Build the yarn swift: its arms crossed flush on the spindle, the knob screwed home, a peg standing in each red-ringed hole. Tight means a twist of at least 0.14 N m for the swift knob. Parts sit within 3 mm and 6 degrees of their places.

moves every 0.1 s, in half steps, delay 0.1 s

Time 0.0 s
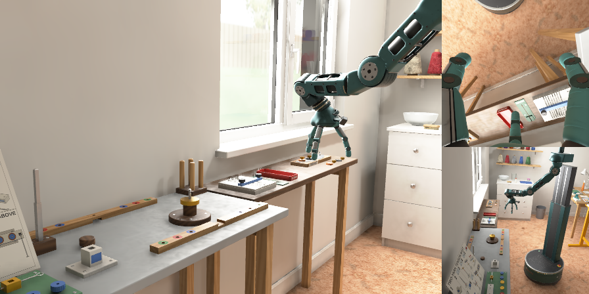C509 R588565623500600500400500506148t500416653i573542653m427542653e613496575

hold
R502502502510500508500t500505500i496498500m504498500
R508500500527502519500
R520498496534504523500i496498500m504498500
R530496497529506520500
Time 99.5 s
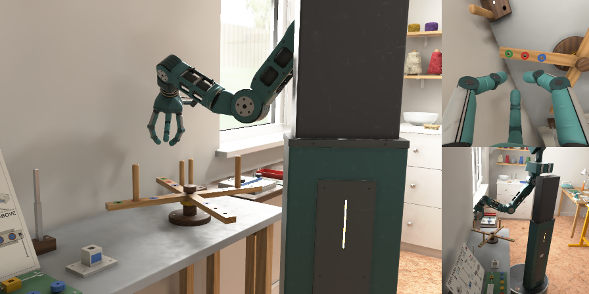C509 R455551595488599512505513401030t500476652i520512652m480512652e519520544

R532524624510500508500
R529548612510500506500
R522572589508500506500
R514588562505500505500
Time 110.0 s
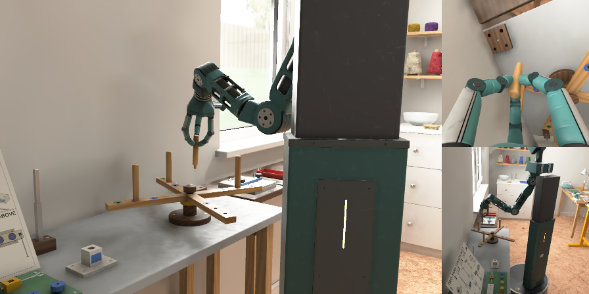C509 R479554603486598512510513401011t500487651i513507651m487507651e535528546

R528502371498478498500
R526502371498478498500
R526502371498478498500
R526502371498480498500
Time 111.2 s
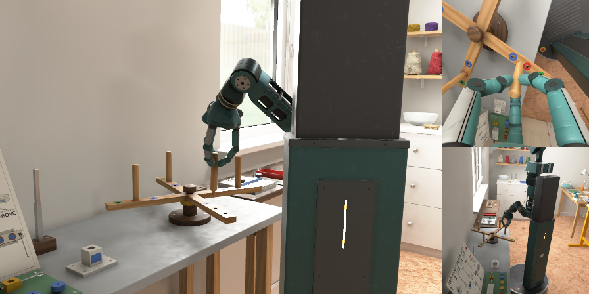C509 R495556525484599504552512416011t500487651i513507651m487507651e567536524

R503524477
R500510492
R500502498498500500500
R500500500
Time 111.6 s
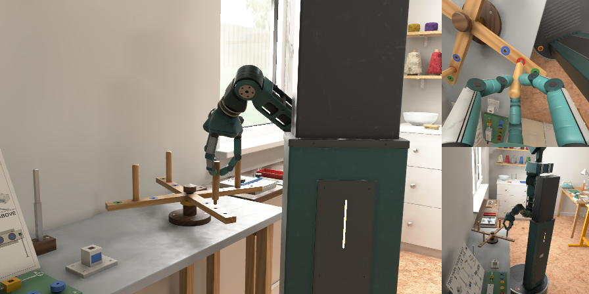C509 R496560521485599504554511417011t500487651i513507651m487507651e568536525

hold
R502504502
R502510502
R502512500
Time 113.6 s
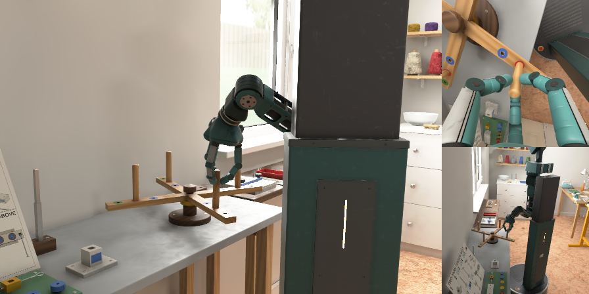C509 R496565521485599503554511417015t500486651i515508652m486508652e571536526

Rt500498500i502501500m498501500
R500496500t500491500i507504500m493504500
R500492500t500486501i511506500m489506500
R500484500
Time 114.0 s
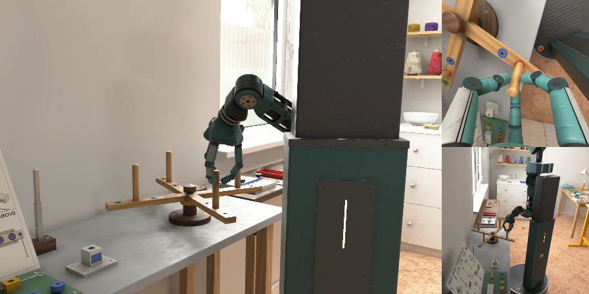C509 R496565521485599503553511416025t500480651i519511652m482511652e571536526

R500474500t500493501i506503501m494504501
R500452502
R497430505
R488418521t500499500
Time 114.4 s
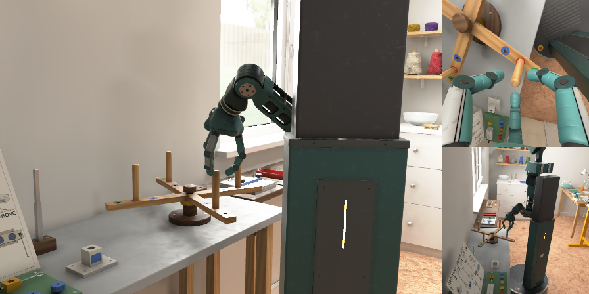C509 R496557521484599503553511416043t500470652i526515652m474515653e568536525

R479418542
R467432565
R462452576500498500500
R469478564
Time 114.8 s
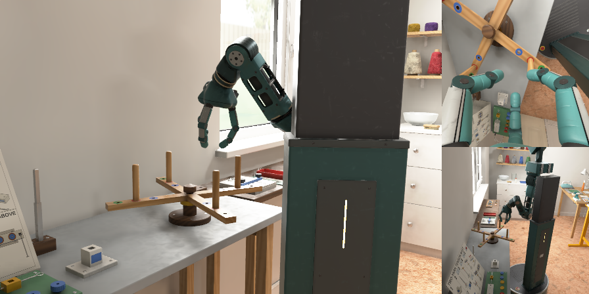C509 R491541531485599503554511416044t500469652i526515653m474515653e555536521

R481496541
R492504518
R497502505
hold
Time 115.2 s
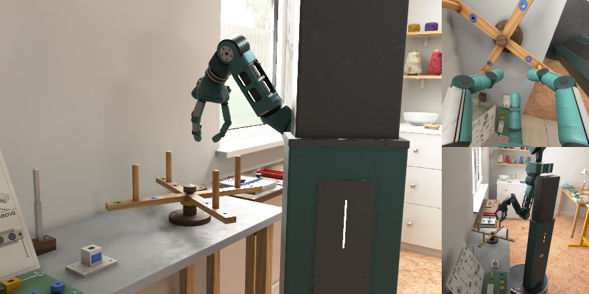C509 R487540539485599503554511417044t500469652i526515653m474515653e549535523

R500500500
hold
hold
hold
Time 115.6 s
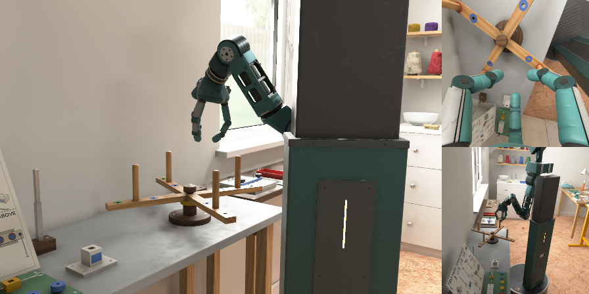C509 R487540539484599503554511417044t500469652i526515653m474515653e549535523

hold
hold
hold
hold
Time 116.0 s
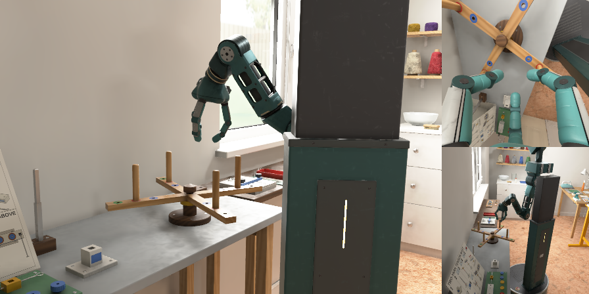C509 R487540539484599503554511417044t500469652i526515653m474515653e549535523

hold
hold
hold
hold
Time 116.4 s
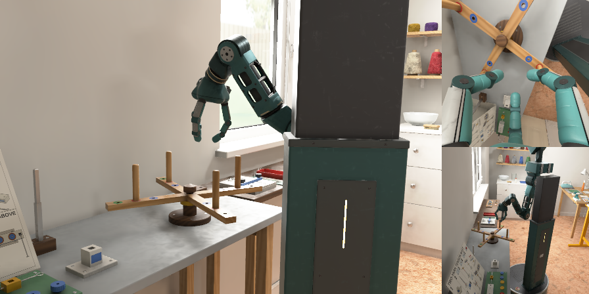C509 R487540539484599503554511417044t500469652i526515653m474515653e549535523

done
